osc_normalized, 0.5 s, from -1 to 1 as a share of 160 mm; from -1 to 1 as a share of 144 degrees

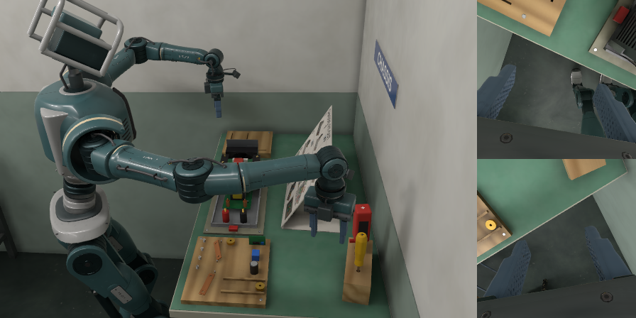R 528 -562 240, 4 2 -100, 70 -71 1, 60. L 524 298 214, 0 0 -100, -24 -97 0, 84. Base. Camera 43 -1335 995, 28 81 -51, 94 -35 -4

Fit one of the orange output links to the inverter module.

[-0.256, 0.374, -0.229, 0.006, -0.024, -0.075, -0.67, 0.000, 0.000, 0.000, 0.000, 0.000, 0.000, -0.53, -0.003, 0.000, 0.000]
